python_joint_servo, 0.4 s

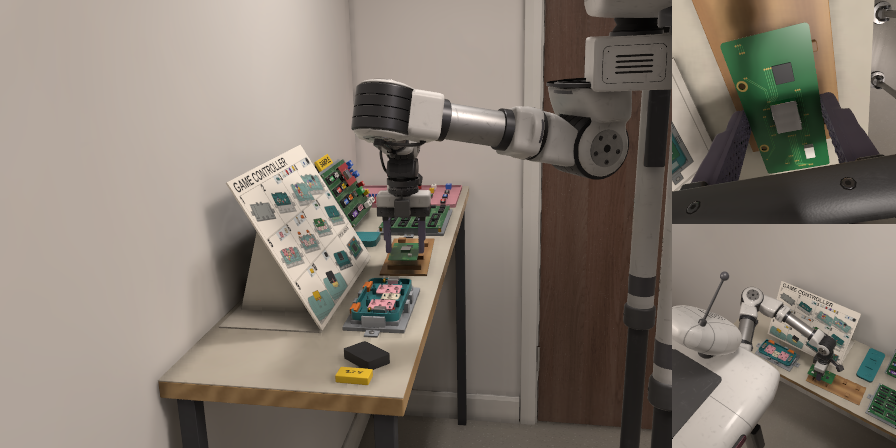R joints -32 104 101 125 85 73 -5, 590 -188 46, 1 0 -100, -100 -7 -1, 59. Torso joints 672. Base. Camera 328 1249 483, 27 -93 -25, -96 -26 -6
arm.servo_j([-0.559, 1.820, 1.771, 2.176, 1.478, 1.267, -0.082])
arm.gripper.move(0.059)
torso.move(0.672)
base.move(0.000, 0.000, 0.000)

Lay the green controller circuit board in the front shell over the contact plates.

arm.servo_j([-0.861, 1.871, 1.697, 2.295, 1.423, 1.280, 0.119])
arm.gripper.move(0.057)
